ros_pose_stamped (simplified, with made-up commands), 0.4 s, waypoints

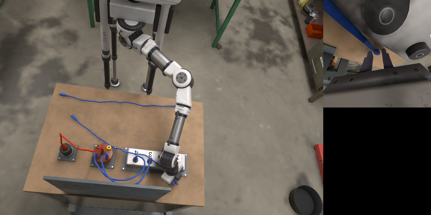R 870 320 24, 24 34 -91, -81 58 0, 26. Base. Camera 1092 66 1256, -45 11 -88, -7 98 16
pose: {position: {x: 0.8697, y: 0.3203, z: 0.0244}, orientation: {x: -0.447, y: 0.869, z: 0.098, w: 0.188}}
gripper: {position: 0.0260}
base: {forward: 0.0000, left: 0.0000, turn_left: 0.000}

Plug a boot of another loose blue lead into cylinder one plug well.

pose: {position: {x: 0.8697, y: 0.3200, z: 0.0243}, orientation: {x: -0.447, y: 0.869, z: 0.098, w: 0.189}}
gripper: {position: 0.0000}
base: {forward: 0.0000, left: -0.0001, turn_left: 0.000}
